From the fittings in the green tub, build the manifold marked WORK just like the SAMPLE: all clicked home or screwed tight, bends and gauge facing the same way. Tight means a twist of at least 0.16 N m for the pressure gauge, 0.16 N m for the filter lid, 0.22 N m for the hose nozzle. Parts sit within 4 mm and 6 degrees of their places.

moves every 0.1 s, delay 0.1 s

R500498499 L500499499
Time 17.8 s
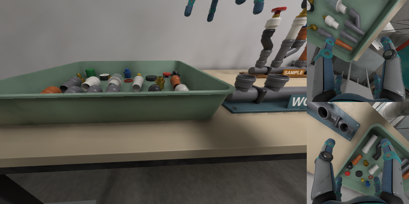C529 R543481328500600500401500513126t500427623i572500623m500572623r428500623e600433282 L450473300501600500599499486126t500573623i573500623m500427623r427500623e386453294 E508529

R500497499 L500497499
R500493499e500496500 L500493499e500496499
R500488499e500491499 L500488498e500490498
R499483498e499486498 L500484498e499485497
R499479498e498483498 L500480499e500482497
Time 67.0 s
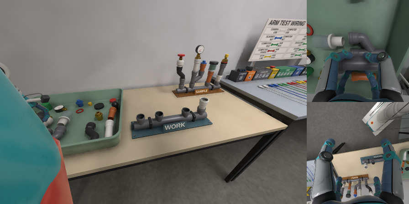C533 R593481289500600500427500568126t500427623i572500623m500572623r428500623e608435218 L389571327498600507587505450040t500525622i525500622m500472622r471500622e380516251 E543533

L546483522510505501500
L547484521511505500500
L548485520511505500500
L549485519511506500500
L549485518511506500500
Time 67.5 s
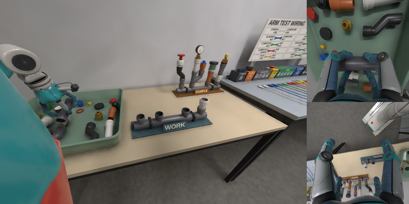C533 R593481289500600500427500568126t500427623i572500623m500572623r428500623e608435218 L415563340498597526582516445040t500525622i525500622m500472622r471500622e384524261 E543533

L549486516511506500500
L550486515511507500500
L551486514512507499500
L550487513512507499500
L550488512512507498500
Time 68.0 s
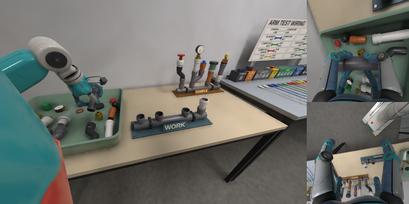C533 R593481289500600500427500568126t500427623i572500623m500572623r428500623e608435218 L442557349503589546575528440040t500525622i525500622m500472622r471500622e393532273 E543533

L551488511512507498500e522511522
L552488511513508498500
L551488510513508498500
L551489508513508497500
L552489507513508497500e527509516
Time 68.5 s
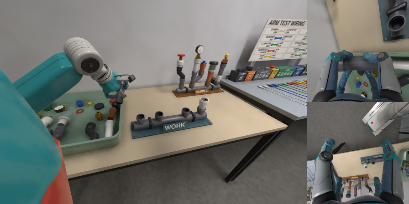C533 R593482289500600500427500568126t500427623i572500623m500572623r428500623e608435218 L470551356513576564567541438040t500525622i525500622m500472622r471500622e406539285 E543533

L552490507513508497500e526508516
L552490506513509496500m499532483r532500483
L552491505514509496500
L552491504514508496500
L552491503514508495500m499532483e527504509
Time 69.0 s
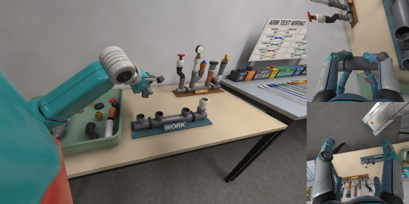C533 R593481289500600500427500568126t500427623i572500623m500572623r428500623e608435218 L499546360528557578560553440040t500525622i525500622m500472622r471500622e422543292 E543533

L553492502514509495500m499532483e525502509
L552493502515509495500m499532483e526502507
L552493501515509495500i470500483m499532483e528502505
L552493499515509494500m499532483e529501504
L553494499515509494500m499532483e530500503
